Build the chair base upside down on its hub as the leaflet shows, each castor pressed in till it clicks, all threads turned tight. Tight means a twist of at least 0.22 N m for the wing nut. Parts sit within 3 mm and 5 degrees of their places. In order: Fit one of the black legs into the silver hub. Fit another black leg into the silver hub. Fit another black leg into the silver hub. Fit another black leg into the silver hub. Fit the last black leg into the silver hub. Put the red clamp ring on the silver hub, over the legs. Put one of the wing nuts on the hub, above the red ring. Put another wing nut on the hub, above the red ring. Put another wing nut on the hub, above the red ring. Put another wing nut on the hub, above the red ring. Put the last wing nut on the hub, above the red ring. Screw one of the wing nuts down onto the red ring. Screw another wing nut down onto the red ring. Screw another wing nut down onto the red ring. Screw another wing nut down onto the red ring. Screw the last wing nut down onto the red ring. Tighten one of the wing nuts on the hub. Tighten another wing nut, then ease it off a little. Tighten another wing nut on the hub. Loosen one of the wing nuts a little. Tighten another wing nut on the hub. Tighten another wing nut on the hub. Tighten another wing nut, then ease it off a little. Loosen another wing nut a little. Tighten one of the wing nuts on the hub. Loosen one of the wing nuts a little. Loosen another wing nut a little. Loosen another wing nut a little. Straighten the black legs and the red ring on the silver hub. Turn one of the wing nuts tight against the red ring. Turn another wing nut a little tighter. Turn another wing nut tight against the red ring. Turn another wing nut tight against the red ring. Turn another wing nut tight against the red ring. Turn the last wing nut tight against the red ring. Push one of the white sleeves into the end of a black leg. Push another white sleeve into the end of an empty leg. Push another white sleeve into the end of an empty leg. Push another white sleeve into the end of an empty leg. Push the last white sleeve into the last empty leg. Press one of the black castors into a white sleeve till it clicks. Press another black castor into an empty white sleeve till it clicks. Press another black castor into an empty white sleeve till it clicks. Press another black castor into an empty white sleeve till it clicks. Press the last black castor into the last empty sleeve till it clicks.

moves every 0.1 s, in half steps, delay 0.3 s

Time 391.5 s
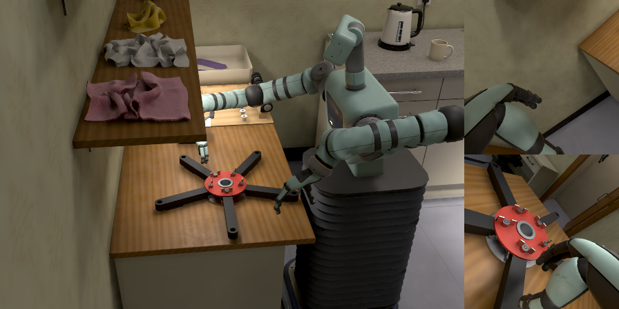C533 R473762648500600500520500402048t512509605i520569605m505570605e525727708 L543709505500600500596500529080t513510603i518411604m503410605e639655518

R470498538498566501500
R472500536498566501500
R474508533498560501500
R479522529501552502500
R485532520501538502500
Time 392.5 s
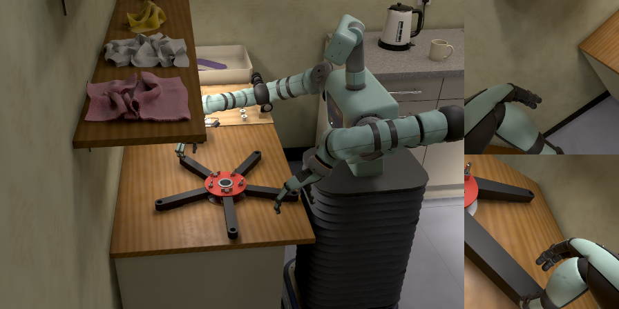C533 R459770664500600500426500432048t512509605i520569605m505570605e534733722 L543709505500600500596500529080t513510603i518411604m503410605e639655518

hold
R502510499
R502522499
R503522501
R503520501
R503516501
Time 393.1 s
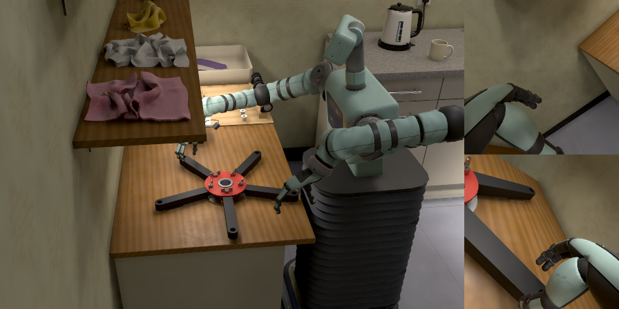C533 R459772664500600500426500433048t512509605i520569605m505570605e535734722 L543709505500600500596500529080t513510603i518411604m503410605e639655518

R503510501
R508504504
R510500508
R510498510
R508498509
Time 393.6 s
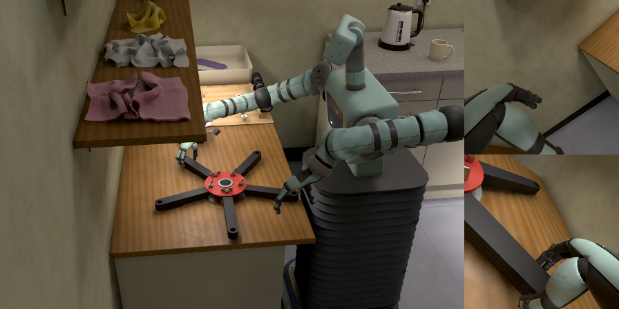C533 R459778663500600500426500433048t512509605i520569605m505570605e536737721 L543709505500600500596500529080t513510603i518411604m503410605e639655518

R509496506
R508496504
R506498505
Rm500498500
Ri500497500m501497500
